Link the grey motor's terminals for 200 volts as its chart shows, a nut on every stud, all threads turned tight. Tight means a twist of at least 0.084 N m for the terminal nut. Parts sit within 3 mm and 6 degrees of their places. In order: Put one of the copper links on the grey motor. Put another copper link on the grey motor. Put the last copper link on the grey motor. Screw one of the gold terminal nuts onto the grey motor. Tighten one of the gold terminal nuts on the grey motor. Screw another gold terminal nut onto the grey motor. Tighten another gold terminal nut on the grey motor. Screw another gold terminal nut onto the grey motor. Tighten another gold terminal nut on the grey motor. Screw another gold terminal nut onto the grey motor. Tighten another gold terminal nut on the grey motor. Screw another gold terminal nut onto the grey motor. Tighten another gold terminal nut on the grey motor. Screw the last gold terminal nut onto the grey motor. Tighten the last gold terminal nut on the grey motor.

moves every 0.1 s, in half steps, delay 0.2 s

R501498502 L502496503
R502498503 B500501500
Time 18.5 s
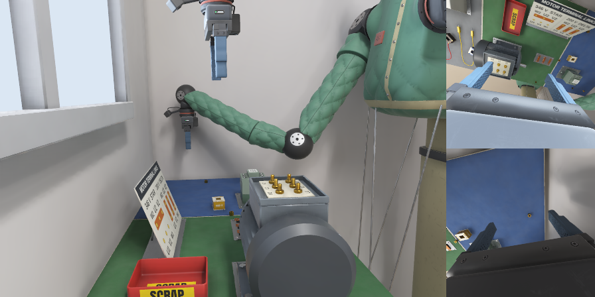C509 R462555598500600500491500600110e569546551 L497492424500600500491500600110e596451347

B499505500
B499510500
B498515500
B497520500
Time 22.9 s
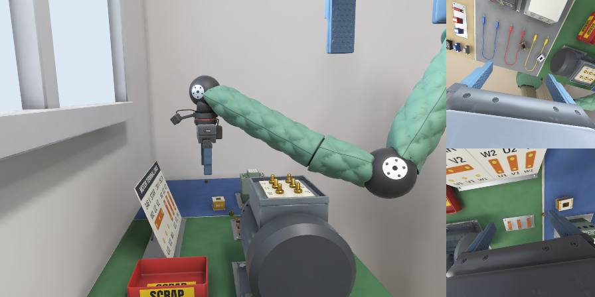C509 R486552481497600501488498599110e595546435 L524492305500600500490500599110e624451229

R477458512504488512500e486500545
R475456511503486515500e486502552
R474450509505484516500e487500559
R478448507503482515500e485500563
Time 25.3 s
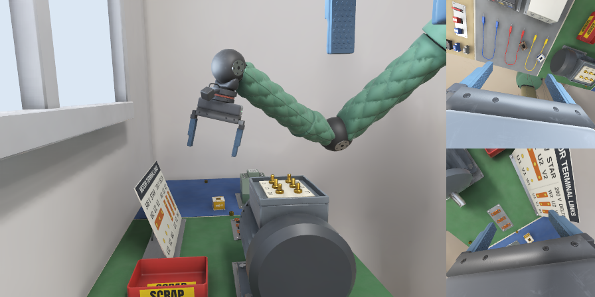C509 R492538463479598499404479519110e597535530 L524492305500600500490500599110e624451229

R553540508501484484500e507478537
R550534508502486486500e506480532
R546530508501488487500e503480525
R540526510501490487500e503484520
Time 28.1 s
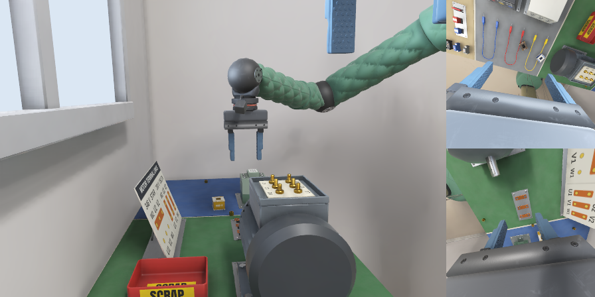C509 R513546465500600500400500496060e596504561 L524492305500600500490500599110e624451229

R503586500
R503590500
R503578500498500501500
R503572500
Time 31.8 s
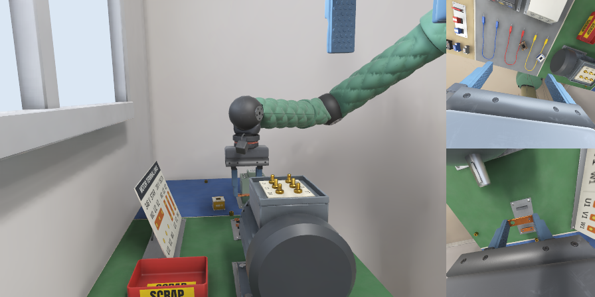C509 R514564461500600500400500497049e599515555 L524492305500600500490500599110e624451229

R515428437
R518436427500498500500e444484454
R521442420e435464459
R521452417e431454457
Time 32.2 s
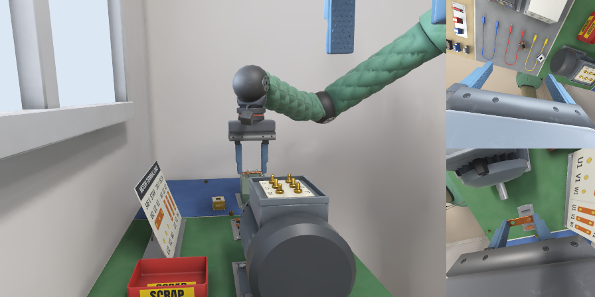C509 R516547449500600500400500497049e591513549 L524492305500600500490500599110e624451229

R524460411e434464447
R525468399e433466435
R527474388e427462424
R528486393e436470423
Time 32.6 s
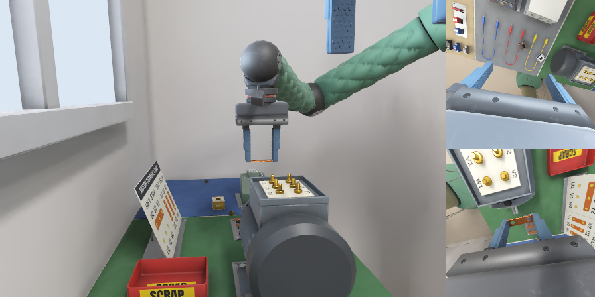C509 R520537430500600500400500497049e578505540 L524492305500600500490500599110e624451229

R527498398e451494417
R523508416
R518514437
R513518461
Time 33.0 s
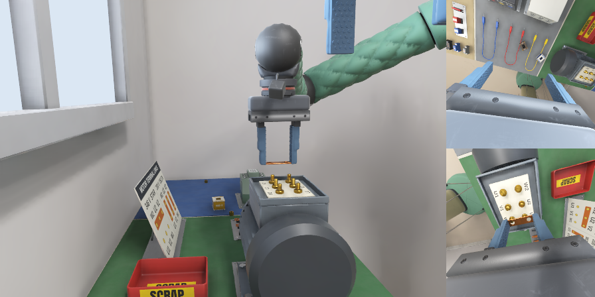C509 R526534406500600500400500496049e565499525 L524492305500600500490500599110e624451229

R508516477
R504510492
hold
hold
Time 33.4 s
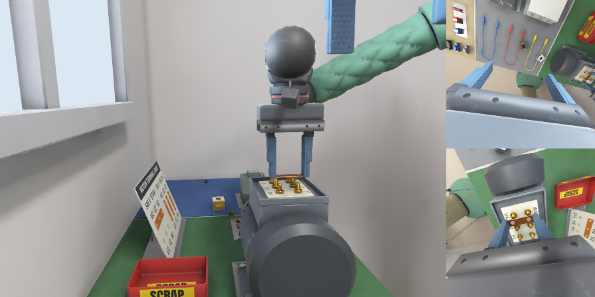C509 R528538396500600500400500496049e563502516 L524492305500600500490500599110e624451229

hold
R501502502
R498506501
R498510501
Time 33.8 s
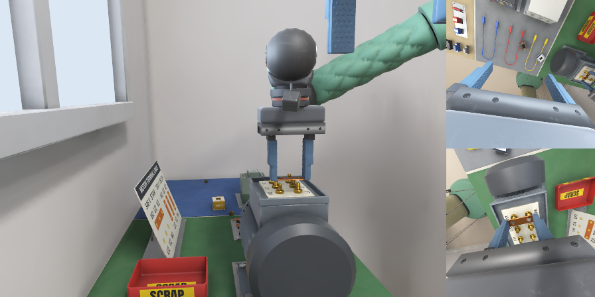C509 R528539396500600500400500496049e563503516 L524492305500600500490500599110e624451229

R501512502
R502508503
hold
hold
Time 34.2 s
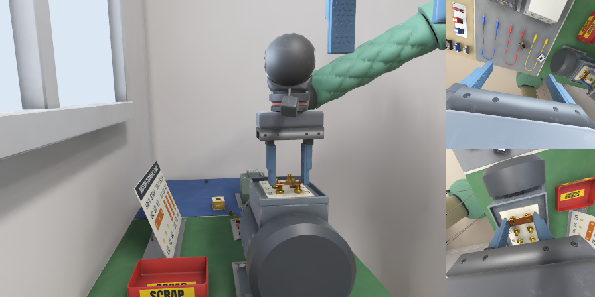C509 R528541395500600500400500497049e563504516 L524492305500600500490500599110e624451229

hold
R502504503
R502510503
R502508503
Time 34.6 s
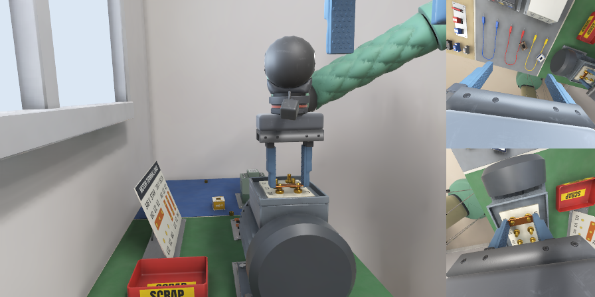C509 R528542395500600500400500496049e563504516 L524492305500600500490500599110e624451229

R503500500500500500511
hold
hold
hold
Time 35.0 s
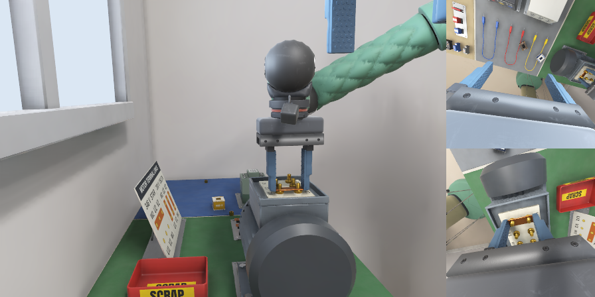C509 R528544395500600500400500496049e564505516 L524492305500600500490500599110e624451229

hold
hold
R502492503
R500466507
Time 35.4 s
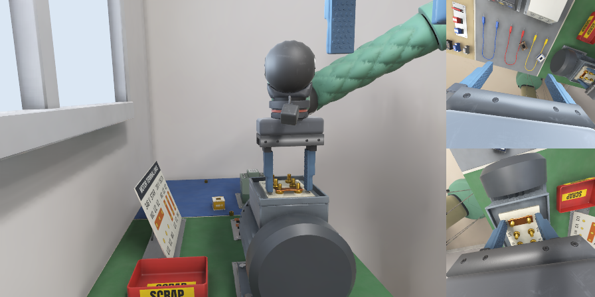C509 R528544395500600500400500496060e564505516 L524492305500600500490500599110e624451229

R499440518
R493440552
R486456585
R483474602
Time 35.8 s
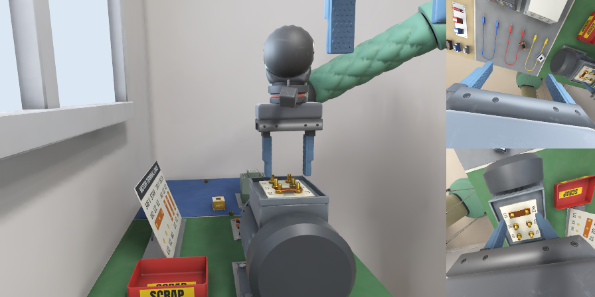C509 R527536398500600500400500496060e563502517 L524492305500600500490500599110e624451229

R483492599
R482502597
R483506592
R484512593
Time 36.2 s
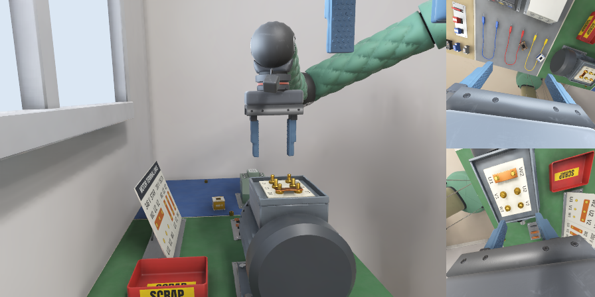C509 R523532419500600500400500496060e568497533 L524492306500600500490500599110e624451229

R485516591e535484558
R483522592e536484556
R485528591
R486538585
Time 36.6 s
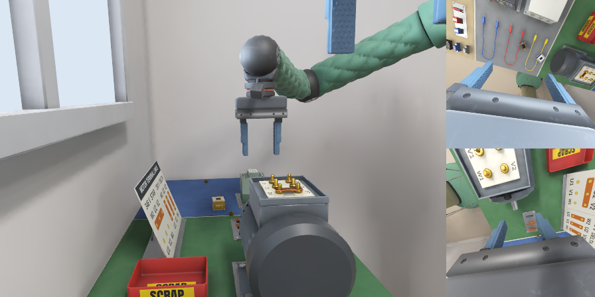C509 R519535438500600500400500496060e577493548 L524492305500600500490500599110e624451229

R486546582
R486558579
R487570577
R488584571
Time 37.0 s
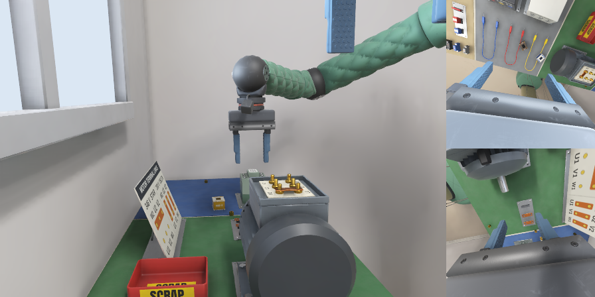C509 R516545457500600500400500496060e587492560 L524492306500600500490500599110e624451229

R489594563
R493600552
R496598538e510526493
R498586524
